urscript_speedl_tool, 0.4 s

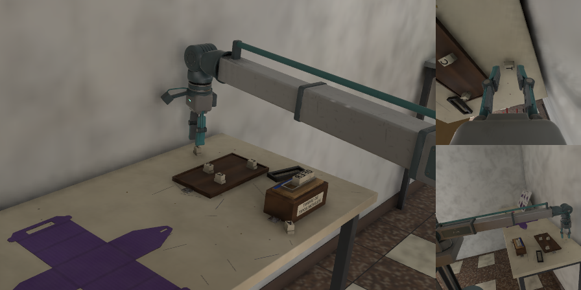R -13 606 1512, 1 100 0, -42 0 91, 34. Base. Camera 659, 3 38 92, 100 -8 0

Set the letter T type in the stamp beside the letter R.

speedl(in_tool([-0.002, 0.002, 0.046, 0.00, 0.02, 0.02]), a=5)
rq_move(166)
set_base([0.000, 0.000, 0.000])
